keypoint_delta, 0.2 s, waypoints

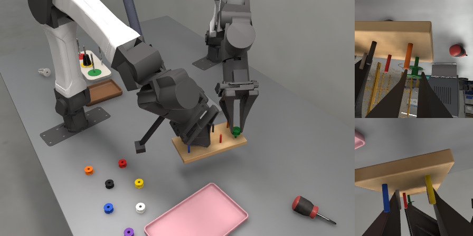R 57 508 549, 73 62 29, -36 -1 93, 44. L 138 488 561, 5 67 -74, 100 -4 3, 19. Camera 616, 0 63 77, 100 0 0

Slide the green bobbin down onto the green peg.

R500500500496500509504500491 L500505499490502501510502502
